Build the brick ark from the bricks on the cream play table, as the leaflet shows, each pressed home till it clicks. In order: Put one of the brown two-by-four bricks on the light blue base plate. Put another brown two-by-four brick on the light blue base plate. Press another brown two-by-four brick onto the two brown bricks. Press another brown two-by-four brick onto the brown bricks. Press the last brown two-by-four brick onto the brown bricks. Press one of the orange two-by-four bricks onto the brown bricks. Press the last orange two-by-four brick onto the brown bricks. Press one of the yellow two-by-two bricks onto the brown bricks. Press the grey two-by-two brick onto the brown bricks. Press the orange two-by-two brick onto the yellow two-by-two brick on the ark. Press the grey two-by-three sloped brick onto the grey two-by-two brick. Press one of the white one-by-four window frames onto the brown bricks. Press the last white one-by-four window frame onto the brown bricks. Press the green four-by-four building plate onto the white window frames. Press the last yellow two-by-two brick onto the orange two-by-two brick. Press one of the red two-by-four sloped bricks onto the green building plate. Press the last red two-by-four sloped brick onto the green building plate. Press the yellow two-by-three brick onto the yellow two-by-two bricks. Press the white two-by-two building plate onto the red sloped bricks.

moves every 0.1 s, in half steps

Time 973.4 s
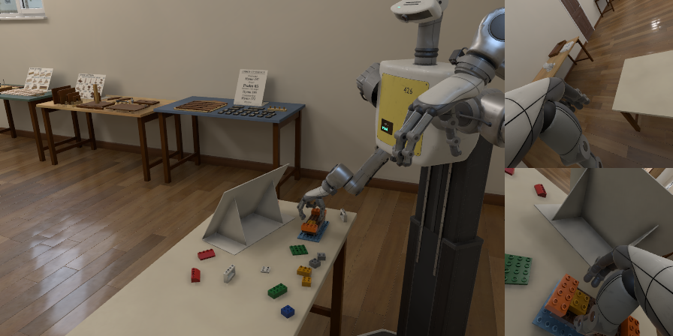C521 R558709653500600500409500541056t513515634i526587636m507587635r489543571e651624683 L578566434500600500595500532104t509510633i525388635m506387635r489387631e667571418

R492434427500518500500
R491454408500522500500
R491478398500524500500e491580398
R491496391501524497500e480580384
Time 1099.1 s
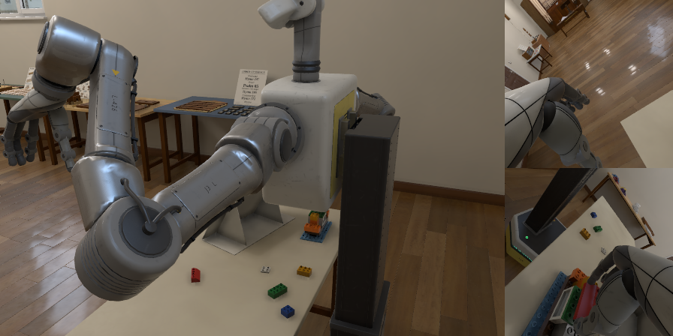C521 R572700661477597509456499410039t512511634i516585635m507548568r489546560e610590626 L404566431500600500592500460104t509510633i525388635m506387635r489387631e460571359

R503504497499500509500t502531495
R505512496501502508500t503531495
R503520497t503531495
R502520499500500500500t503531495
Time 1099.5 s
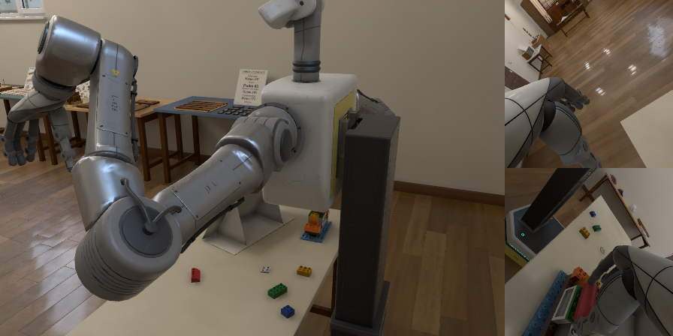C521 R573703661473596509456496410039t512511634i516585635m507548568r489546560e610594624 L404566431500600500592500460104t509510633i525388635m506387635r489387631e460571359

R499514498t503531495
R499508496t503531495
R499504496t503531495
R499502496t503531495
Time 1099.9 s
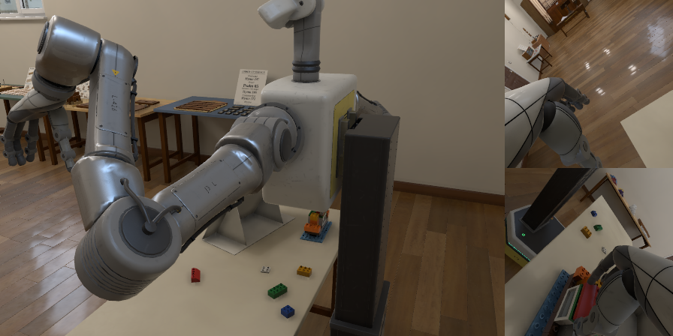C521 R572705660474596509456496410039t512511634i516585635m507548568r489546560e609597624 L404566431500600500592500460104t509510633i525388635m506387635r489387631e460571359

R501502497t503531495
R501502497t503531495
Rt503531495
Rt503531495
Rt503531495
Rt503531495
R500502500t503531495
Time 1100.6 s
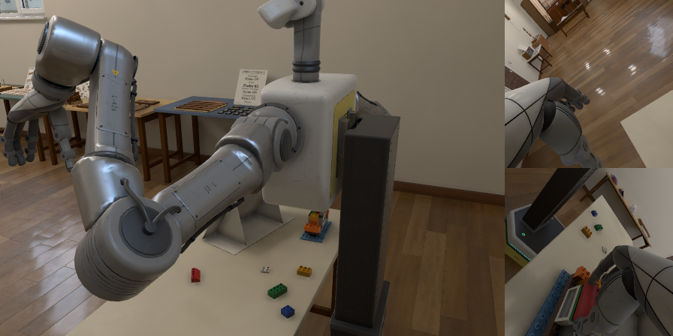C521 R572706660474596509456497410039t512511634i516585635m507548568r489546560e609597624 L404566431500600500592500460104t509510633i525388635m506387635r489387631e460571359

R499506498t503531495
R501510497t503531495
R502512499t503531495
R500514500t503531495
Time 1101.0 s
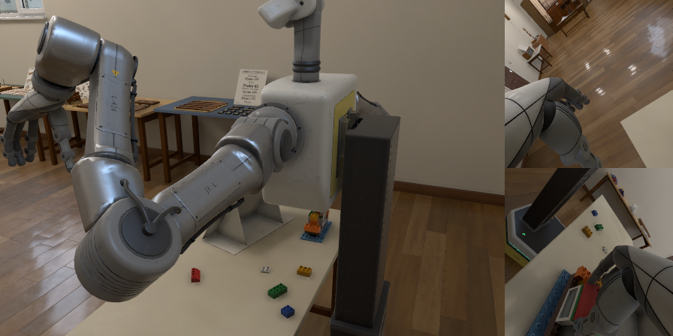C521 R572706660473596509456497410039t512511634i516585635m507548568r489546560e608598624 L404566431500600500592500460104t509510633i525388635m506387635r489387631e460571359

Rt503531495
R499508498t503531495i504469493
R499502498t503532494
R500500500t503532494i503469492
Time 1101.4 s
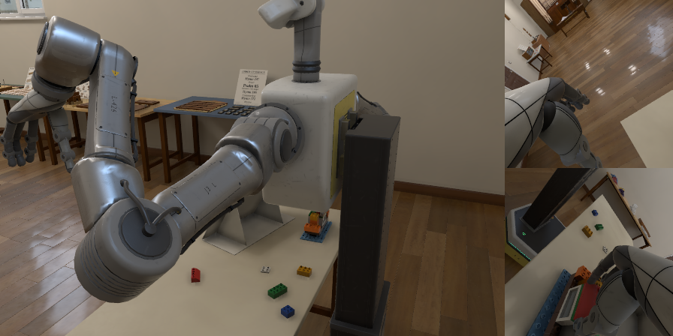C521 R572706660473596510456497410039t512511634i517584635m507548568r489546560e608598624 L404566431500600500592500460104t509510633i525388635m506387635r489387631e460571359

Rt503532494i503468492
Rt503532494
Rt503532494
Rt503531495i503469492
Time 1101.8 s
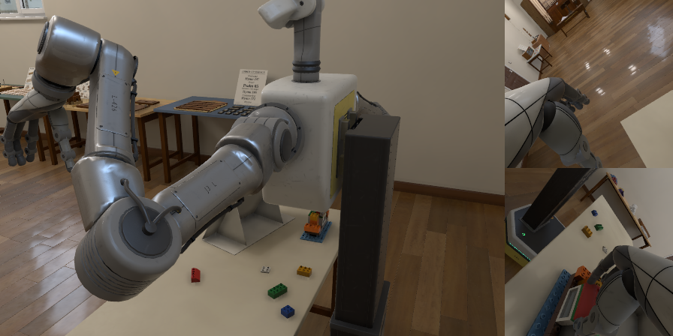C521 R572706660473596509456496410040t512511634i516586636m507548568r489546560e608598624 L404566431500600500592500460104t509510633i525388635m506387635r489387631e460571359

Rt501516499i501484498
Rt500501500i500500501
Rt500499500i500501500
hold
Ri500500499
Rt500499500
Rt499496500i500504500m500500501r500500501
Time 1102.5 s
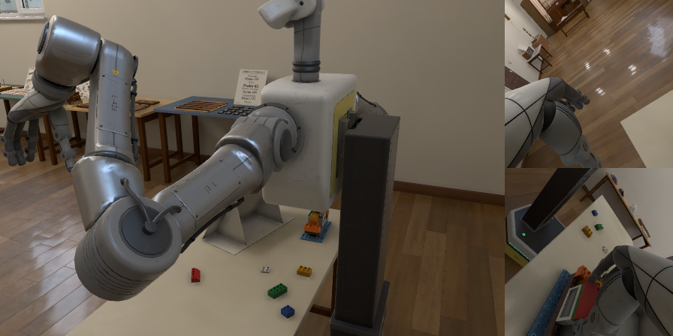C521 R572707660474596509456496410043t512509634i516588635m507548568r489546560e608598624 L404566431500600500592500460104t509510633i525388635m506387635r489387631e460571359

Rt499494500i500509501m500499506r500498505
Rt499497500i500508500r500497507
Rt500501500i500503500m500500507r500498507
Rm500500506r500499506
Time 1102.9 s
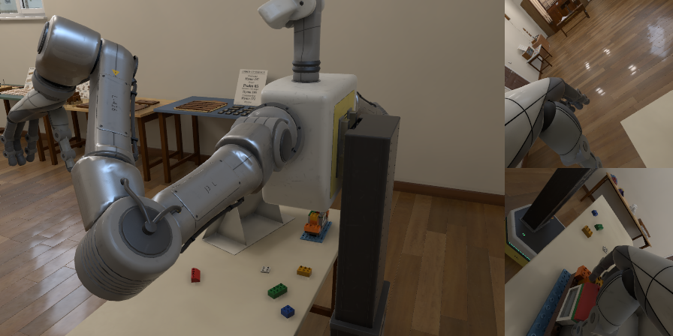C521 R572707660474596509456496410050t511505634i516595635m507547576r489543568e608598624 L404566431500600500592500460104t509510633i525388635m506387635r489387631e460571359

Ri500499500m500500505
Rt500501500r500500502
Rm500500502r500500501
R501492497
R503480497
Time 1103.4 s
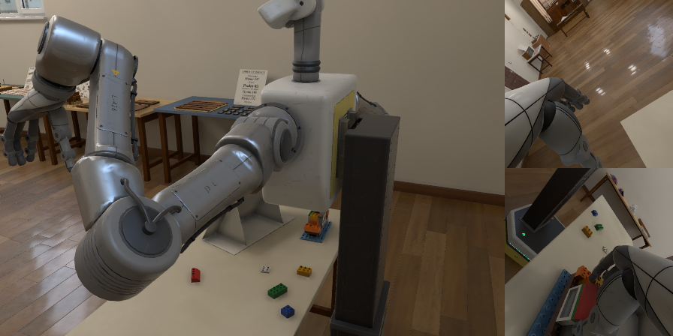C521 R572706660474596509456496410048t511507634i516595635m507547580r489543571e608598624 L404566431500600500592500460104t509510633i525388635m506387635r489387631e460571359

R500472500498500494500
R491472503496500487500
R485474505493498479500
R484474508492498477500
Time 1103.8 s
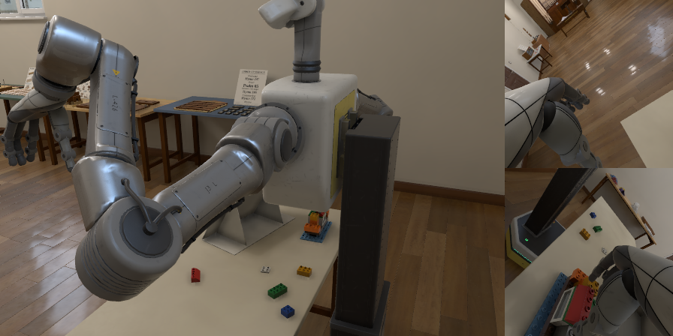C521 R571701661482598507456498410048t511507634i516595635m507547580r489543571e607591628 L405566431500600500592500460104t509510633i525388635m506387635r489387631e460571359

R487480504494500481500
R494490502
hold
hold
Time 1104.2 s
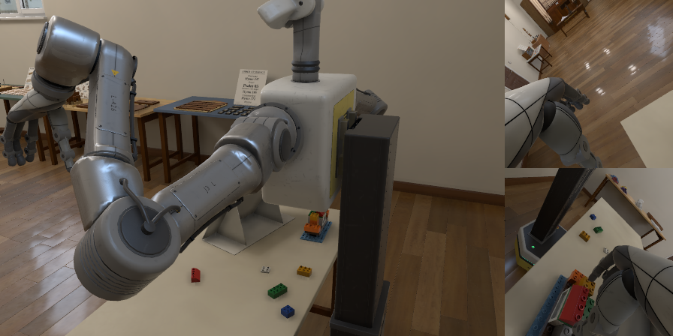C521 R569699662491600504456499410048t511507634i516595635m507547580r489543571e604588631 L404566431500600500592500460104t509510633i525388635m506387635r489387631e460571359

hold
hold
R499498498
hold
